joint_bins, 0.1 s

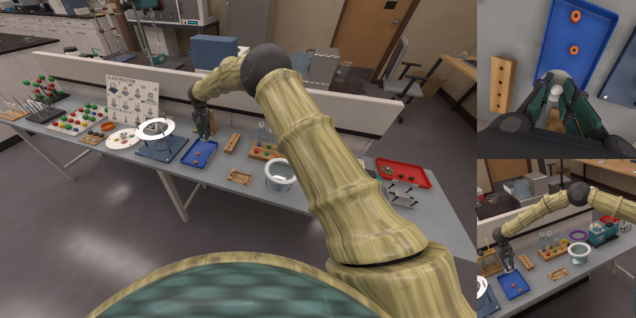R joints 112 -16 27 55 -23 -60 56, 894 187 104, 1 0 -100, 32 95 0, 21. Torso joints 624. Base. Head 0 46. Camera 131 0 694, 70 0 -72, 0 -100 0

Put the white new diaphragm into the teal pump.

136 132 130 136 129 127 128 28 128 128 128 128 128 128
